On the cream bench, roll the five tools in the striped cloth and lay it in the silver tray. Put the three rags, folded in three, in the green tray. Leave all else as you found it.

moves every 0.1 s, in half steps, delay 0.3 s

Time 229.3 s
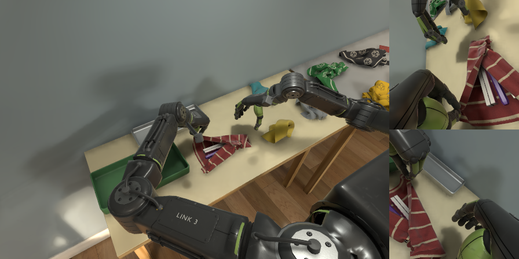C548 R549661403488598487428501570070t515504624i521589626m504589625r488590622l472590609e644641389 L503667394491598515424503435000t512458622i517447624m507455563r490457556l478459551e474614299

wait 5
Rt500498500i499502500m500495499r500499500
Rt500493500i498508500m500478491r500484496l501494501
Rt500488500i496513499m501459469r501463482l504468498
Rt500487499i495513498m502462455r502455459l507450477
Rt500491498m502479461r502469451l505460455
Rl501483456
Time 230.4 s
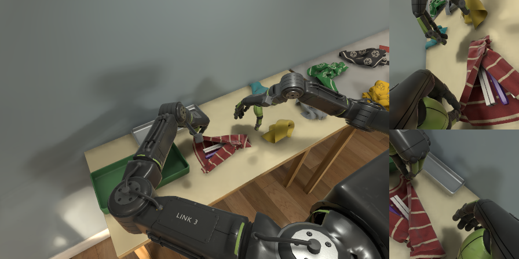C548 R549661403488598487428501570070t515500624i519595626m504574620r488579619l473585610e644641389 L503667394491598515424503435000t512458622i517447624m507455563r490457556l478459551e474614299

Rl500499477
Rt500499500r500500496l500501491
Rl500501497
Rt500502501i500499500l500501497
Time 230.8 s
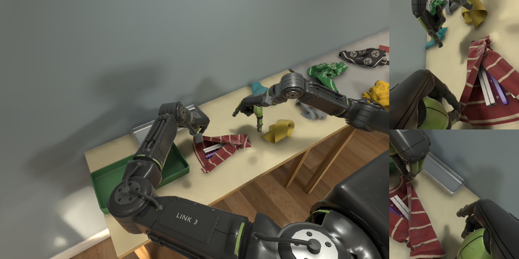C548 R549661403488598487428501570071t515489623i515605624m506544575r490540569l478538566e644641389 L503667394491598515424503435000t512458622i517447624m507455563r490457556l478459551e474614299

R501498498502498501500t500517502i500489502
R501498498503496499500t500511501i500486501
R503498499503496497500t500512500i500485501
R501498496505494497500t500509499i500488500
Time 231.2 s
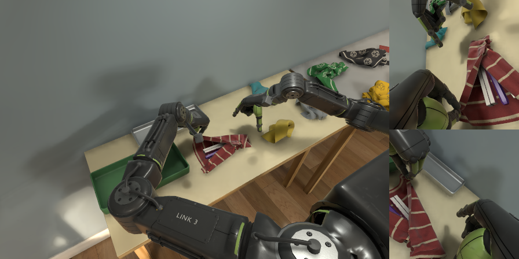C548 R549661404488598487428501570070t515489623i515604624m506543575r490540566l478539561e644641389 L503667394491598515424503435000t512458622i517447624m507455563r490457556l478459551e474614299

R499498496505490497500t500512500i500488500
R499498496508488496500t500514500i500488500
R500500494508488496500t500512500i500488500
R499502491506486495500t500510500i500495500
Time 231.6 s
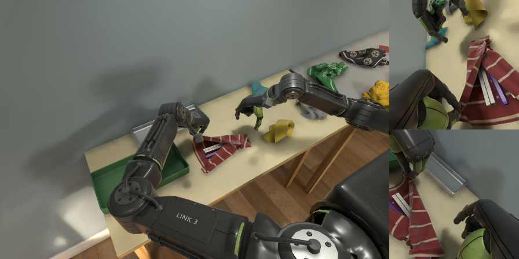C548 R549661403490599489426500567046t515504624i515587625m506543575r490540566l478539560e644641390 L503667394491598515424503435000t512458622i517447624m507455563r490457556l478459551e474614299

R499502489506486495500t500502500i500496500
R499502489506488495500t500502500i500498500
R499504489505488497500t500499500l501500499
R497504489505488497500t501505499i501493499m500500498r500500498l501500498
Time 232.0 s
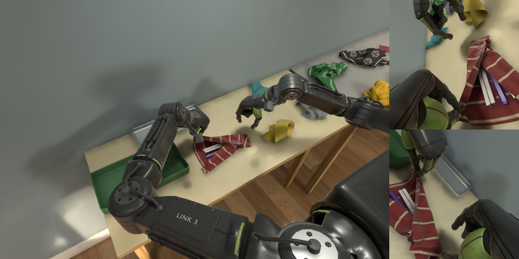C548 R549662402495600494419500558024t515520624i515574625m506543575r490540566l478539560e643640390 L503667394491598515424503435000t512458622i517447624m507455563r490457556l478459551e474614299

R498504487505488497500t501500500i500499500m500501500r500500499l501500500
R498504487504488499500t500505499i500495499m500500499l500500499
R498506485503488499500t499500500i499503500m500500501r500500501l500500501
R500508485503488499500
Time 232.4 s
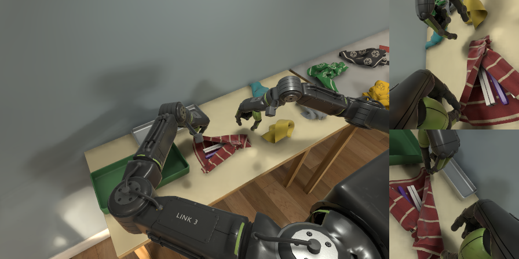C548 R548663400498600498414500551019t515522624i516569625m506543574r490540565l479539559e643640390 L503667394491598515424503435000t512458622i517447624m507455563r490457556l478459551e474614299

R498508485503488499500t500499501
R498508485503486499500
R497512484500486500500
R497516482500488500500
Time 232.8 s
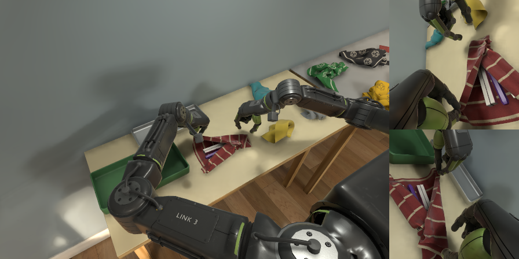C548 R548664398499600500410499544019t515523624i515570625m506543574r490540566l479539560e643640390 L503667394491598515424503435000t512458622i517447624m507455563r490457556l478459551e474614299

R498524480500488500500
R498532480500490500500
R498532487500494500500
R500528494
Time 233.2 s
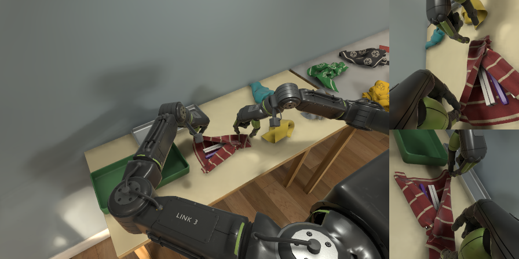C548 R547668394500600501406500533020t515522625i515571625m506543574r490540566l479539560e643641390 L503667394491598515424503435000t512458622i517447624m507455563r490457556l478459551e474614299

R501522498
R501516498
R501508498
hold
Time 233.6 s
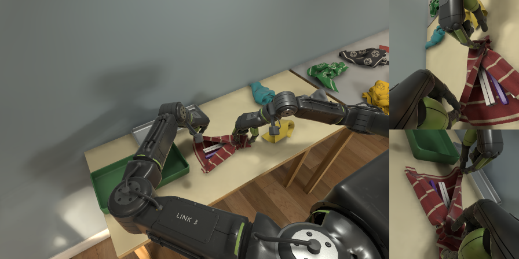C548 R546674392500600501404500530020t515522625i515571625m506543574r490540566l479539560e644644388 L503667394491598515424503435000t512458622i517447624m507455563r490457556l478459551e474614299

hold
hold
hold
hold
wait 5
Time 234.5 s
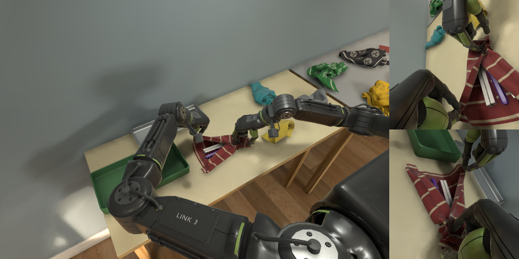C548 R546677392500600500405500530020t515522625i515571625m506543574r490540566l479539560e644645387 L503667394491598515424503435000t512458622i517447624m507455563r490457556l478459551e474614299

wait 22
R502500501t500504499i500499500
Rt501511498i501492499m500500498r500500498l500500498
R501502498t500505500i500496500m499500500r501500500l501500500
R501502498t500503500i500497500r500500501
Rt499501501i499498501m500500501r500500501l500500501
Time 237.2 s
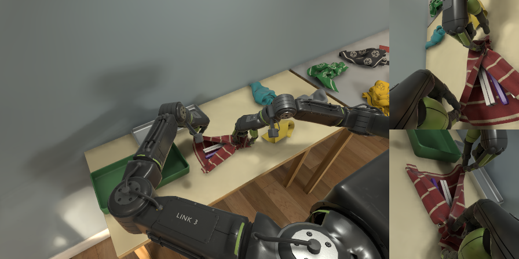C548 R546677392500600501404500530019t515523625i515571625m506543574r490540566l479539560e644645387 L503667394491598515424503435000t512458622i517447624m507455563r490457556l478459551e474614299

R503500499t500502500
Ri500496500
Rt500506499i501494499r500500499l500500499
Rt500500499i500498500r499500500l501500500
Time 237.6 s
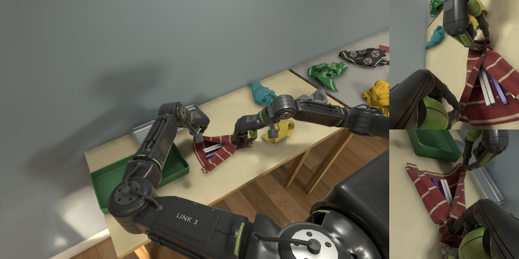C548 R546678392500600500405500530011t515529624i515567625m506543574r490540566l479539560e644645387 L503667394491598515424503435000t512458622i517447624m507455563r490457556l478459551e474614299

Rt500505498i501493498m500500499r500500499l501500499
Rt500500501i500498500m500500501r500500501l501500500
Rt501507499i501492498m500500499r500500499l500500499
Rt502516495i503485494m500500497r500500497l500500498
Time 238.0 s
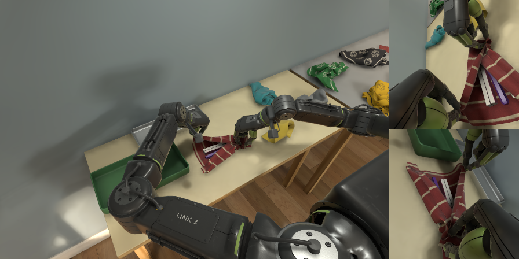C548 R546678392500600500405500530004t515534624i516562625m506543574r490540566l479539559e644645387 L503667394491598515424503435000t512458622i517447624m507455563r490457556l478459551e474614299

Rt500501501i500499501m500501500r500500501l500500501
Rt499500500i500501500m500500501r500500501l500500501
Rt501510496i501490496m500500499r500501499l500501499
Rt502521490i503479490m500500497r500500497l501500497
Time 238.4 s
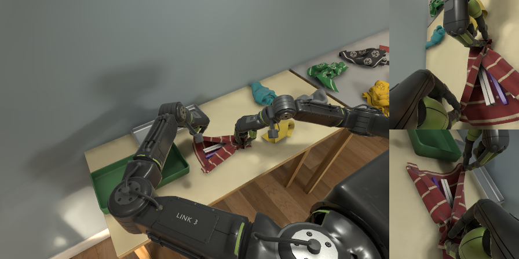C548 R546678392500600500405500530000t516537623i516556624m506543574r490540565l479539559e644645387 L503667394491598515424503435000t512458622i517447624m507455563r490457556l478459551e474614299

Rt499496502i499505503m500500501r500500501l500500501
Rt500502500i499500500m500500502r500500501l500500501
Rt500498502i498502502m500500503r500500502l500500502
Rt500501501i500499501r500500501
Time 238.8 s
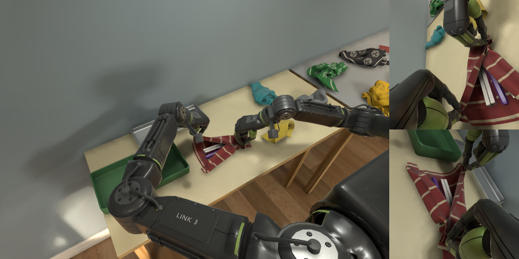C548 R546678392500600500405500530000t516542622i517551623m506544571r490540564l479540558e644645387 L503667394491598515424503435000t512458622i517447624m507455563r490457556l478459551e474614299

Rt500501501i500499501
Rt500503501i500496500
Rt500504500i500495499
Rt500505500i501494499
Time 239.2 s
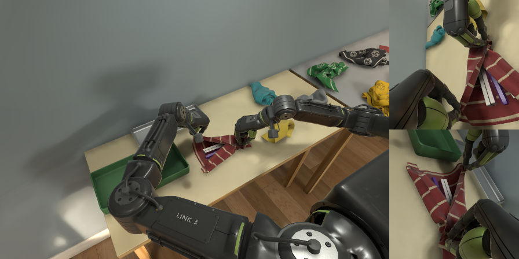C548 R546678392500600500405500530000t515540624i516554625m506543574r490540566l479539559e644645387 L503667394491598515424503435000t512458622i517447624m507455563r490457556l478459551e474614299

Rt500506499i501494498
Ri501497499
Rt502514495i502488496m500500498r500500499l500500499
Rt503526490i504478490m500500497r500500497l501500497
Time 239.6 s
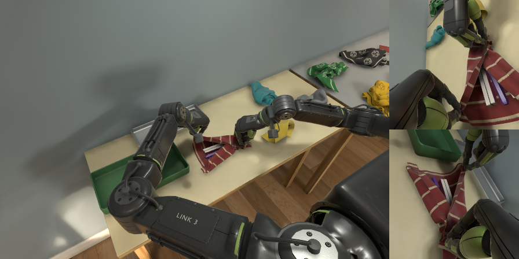C548 R546678392500600500405500530000t515541625i516553626m506544574r490540566l479539559e644645387 L503667394491598515424503435000t512458622i517447624m507455563r490457556l478459551e474614299

Rt504533485i506471484m500500497
Ri506471484m500500497r500500497l501501497
Rm500500497r500500497l501500498
Rm500500497l500500498
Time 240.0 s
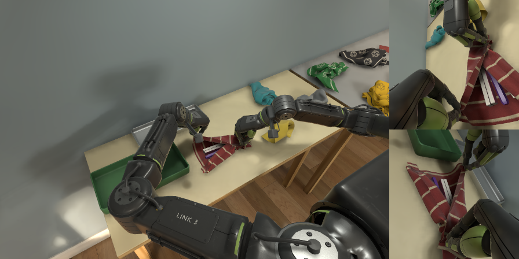C548 R546678392500600500405500530000t513541625i517550625m506544572r490540564l479539558e644645387 L503667394491598515424503435000t512458622i517447624m507455563r490457556l478459551e474614299

Rm500500497r500500497l500500498
Rm500500497l500500498
Rm500500497r500501497l500501498
Rm500500497l500501498
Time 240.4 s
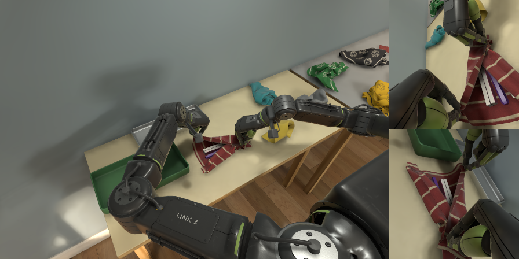C548 R546678392500600500405500530000t511543625i517549625m506544568r490540561l479539555e644645387 L503667394491598515424503435000t512458622i517447624m507455563r490457556l478459551e474614299

R499488502
R501476504m500501498r500501498l500501499
R501472504499498502500l500501499
R501474503t507531486m500501499r499501499
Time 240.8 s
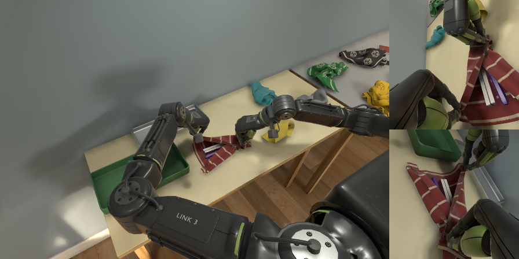C548 R546678392500600500405500530000t511543625i517549625m506544565r490541558l479541552e644645387 L503667394491598515424503435000t512458622i517447624m507455563r490457556l478459551e474614299

R499482502r499502499
Rt504503499i500499500
Rt505501499i500501500m500499504r500500503l501499503
Rt505513495i502489496m500499506r500498505l501498505
